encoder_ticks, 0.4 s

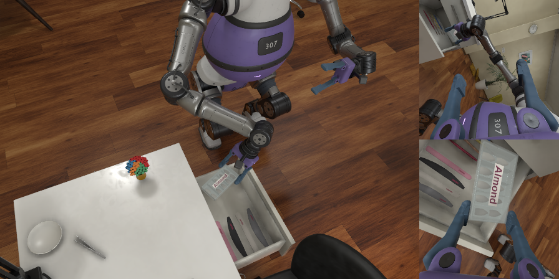R joints 62 39 -76 82 -131 101 111, 539 -358 201, 0 -47 -88, -94 -30 16, 68. L joints 21 23 -22 109 107 -62 32, 436 34 413, 1 -100 1, 0 1 100, 100. Torso joints 67. Camera 986 -669 1204, -50 25 -83, 42 91 2
2755,2496,1180,2976,554,3196,3306,68,2290,2312,1798,3289,3263,1340,2407,100,67

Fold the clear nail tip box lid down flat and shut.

2705,2424,1180,2779,536,3116,3358,60,2290,2312,1798,3289,3264,1340,2406,100,67
